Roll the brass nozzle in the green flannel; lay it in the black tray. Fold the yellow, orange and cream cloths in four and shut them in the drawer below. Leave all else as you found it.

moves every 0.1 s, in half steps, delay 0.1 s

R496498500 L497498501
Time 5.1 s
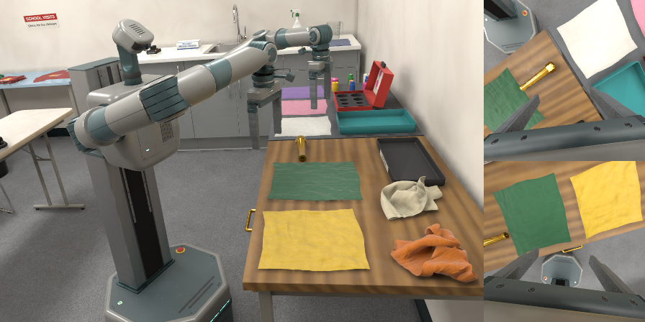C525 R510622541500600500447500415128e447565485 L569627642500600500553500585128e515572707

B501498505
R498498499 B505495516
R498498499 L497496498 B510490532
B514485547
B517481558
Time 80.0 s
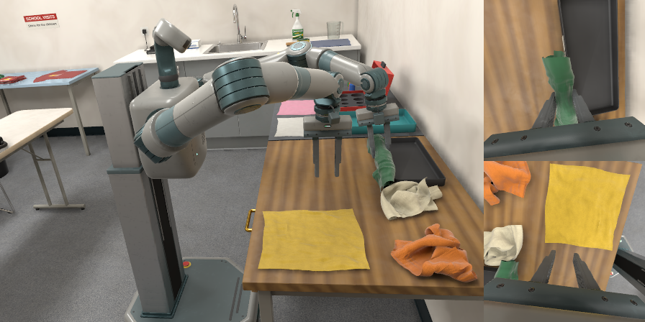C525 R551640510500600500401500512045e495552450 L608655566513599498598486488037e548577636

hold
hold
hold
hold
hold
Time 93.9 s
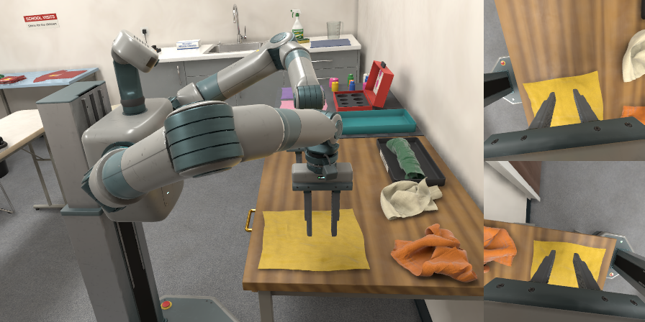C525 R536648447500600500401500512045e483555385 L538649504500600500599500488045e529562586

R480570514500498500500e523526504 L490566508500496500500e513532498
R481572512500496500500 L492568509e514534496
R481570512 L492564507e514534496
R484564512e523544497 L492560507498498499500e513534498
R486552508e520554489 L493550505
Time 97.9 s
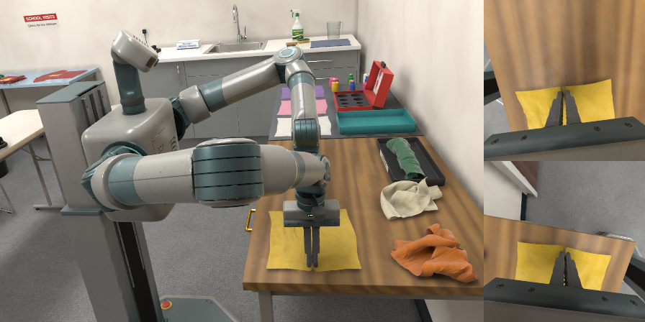C525 R531671450501600500400501509003e490568384 L536671506500600500600500491003e534573585

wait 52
R500498500 L499498502
R500492500 L501492503
R500480500 L502480501
R502468501 L502468501
R502460501 L502460501
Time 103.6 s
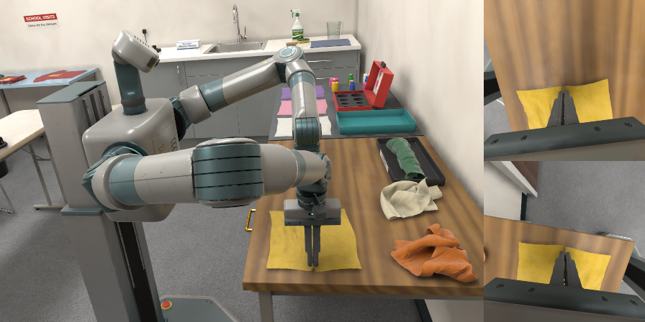C525 R532668450500600500400500509003e489567384 L537668506500600500600500491003e533571585

R504460500 L504460500
R507460500 L509462501
R512462500 L514462499
R517460498 L522460499
R523458497 L527458497
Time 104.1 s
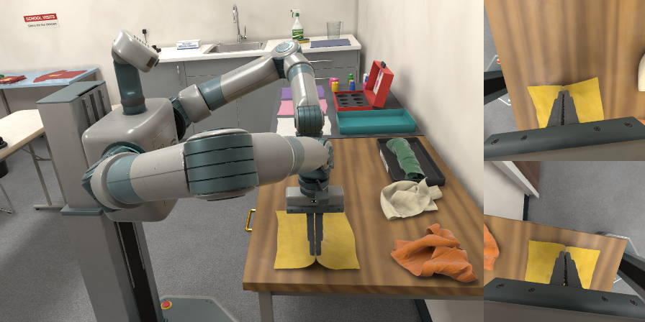C525 R534660449500600500400500509003e488564384 L539660505500600500600500491003e532568587

R530454497500502500500 L534456497500502500500e495484497
R535454495 L539454497
R540454495e508484518 L542452495499502497500
R542454495 L545454494499502497500
R542454495500502500500 L544454496
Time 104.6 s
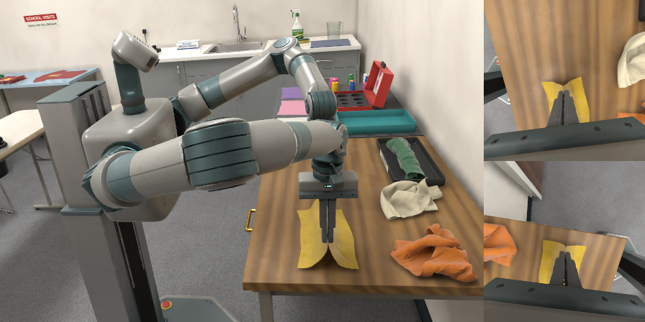C525 R542650448500600500401500510003e488560386 L548650504500600500599500490003e530564586

R541456496 L546456497500502500500
R540460495498502499500 L544460496
R537464496498502499500 L540464495500502500500
R533468496 L535470495501502498500
R527472497 L530474497501502498500e499496486
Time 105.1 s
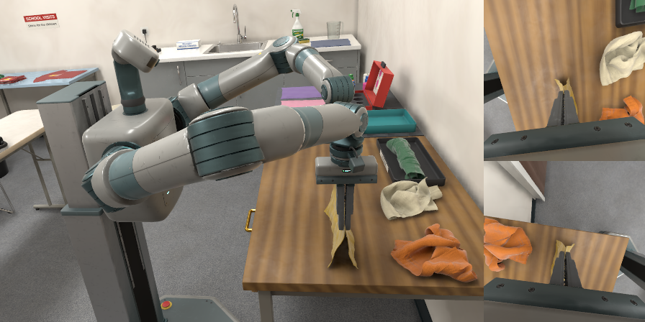C525 R552641447500600500401500512003e490558390 L558641503500600500599500488003e530563583

R520478498500502500500 L522480499e499496486
R513486498 L514486499e501500491
L506492501e501502494
R502496501498500499500
hold
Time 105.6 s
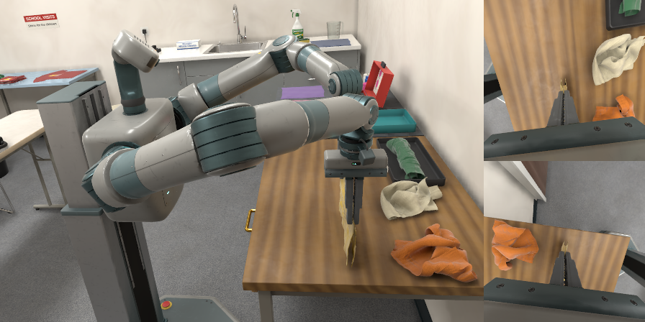C525 R555638447500600500401500513003e491558391 L562638503500600500599500488003e530562582

hold
hold
hold
hold
R496498500
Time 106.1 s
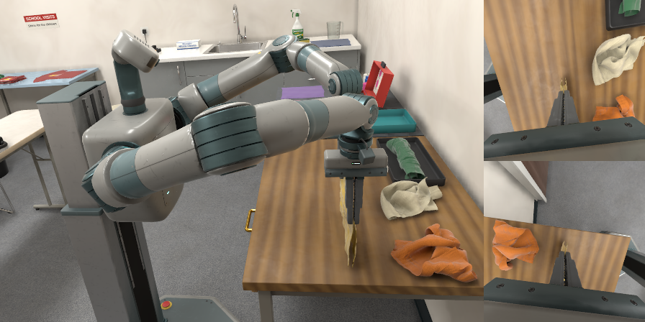C525 R555638447500600500401500513003e491558392 L562638503500600500599500488003e530562581

hold
R497498498
hold
L499498502
hold
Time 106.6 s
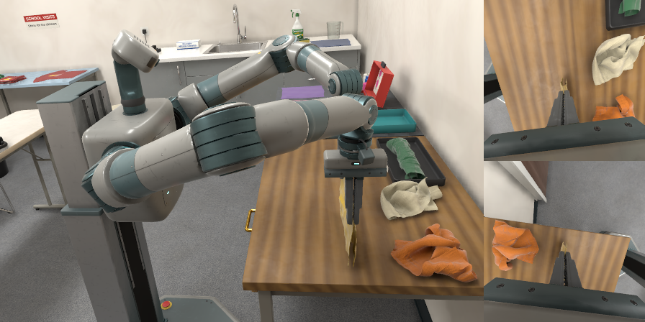C525 R555638446500600500401500513003e491558391 L562638503500600500599500488003e530562581

hold
hold
hold
hold
hold
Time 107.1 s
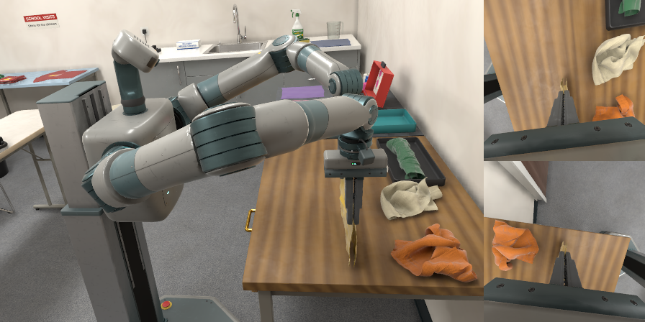C525 R555638446500600500401500513003e491558391 L562638503500600500599500488003e530562581

hold
hold
R494502503 L494502503
R488506505499500497500 L490506506499500497500
R483512506499500495500 L482514508499500495500
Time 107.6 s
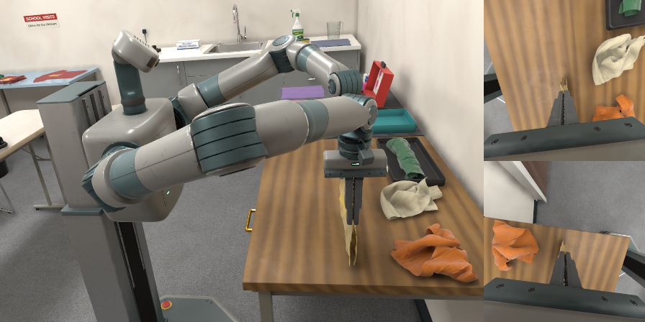C525 R554639447500600500401500513003e491558391 L562639503500600500599500488003e530562581

R477516507498500492500 L475518511498500492500
R472522509499500490500 L472522512499500490500
R468524511499500490500e488498488 L470524512499500490500
R468526511499500490500e491498492 L470526512499500490500
R470528512499500490500e492500493 L470528512499500490500
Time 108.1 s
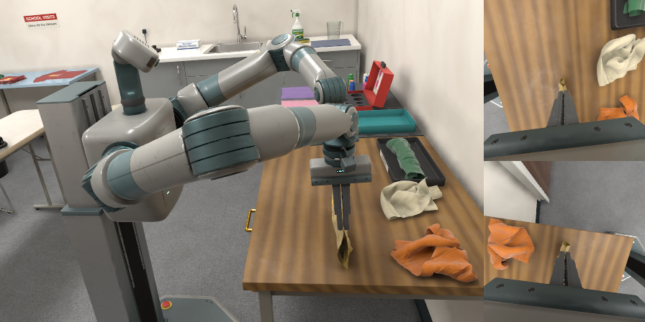C525 R548644449508600499401508512003e487557388 L556644505508600499599492488003e529562587

R467530513499500490500 L467530513499500490500
R465532512499500490500 L466532515499500490500e497498512
R462532513497500489500 L463532516499500490500
R464532514498500487500 L463532516500500488500
R464532514497500489500 L464532514500500488500
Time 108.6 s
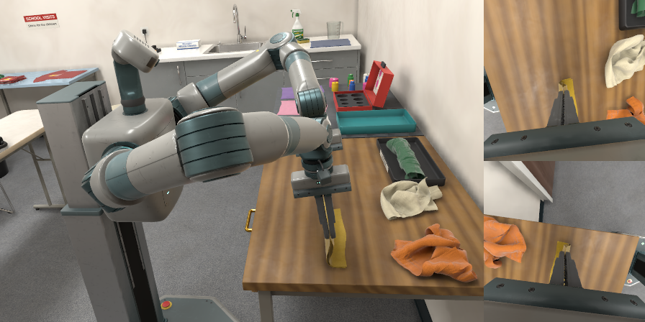C525 R541652451516599498402517512003e485557386 L548652507516599498598484488003e528561590

R463532511499500490500 L464532514499500490500
R463532511499500490500 L463532511499500490500
R462532510499500490500 L463532511498500492500
R462532510498500492500 L462532510498500492500
R460532509500500493500e508508502 L459532511498500492500
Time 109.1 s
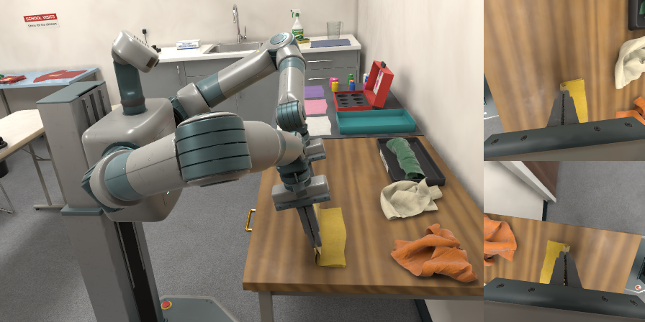C525 R533659453524597497404524512003e486559385 L540659509524597497596476488003e529562590

R460532509500500493500 L459532511500500493500
R460530509500500493500 L461530512500500493500
R463528508499500495500 L464528509500500493500e505508484
R467524509499500495500 L467524509500500493500
R474518505 L473518507
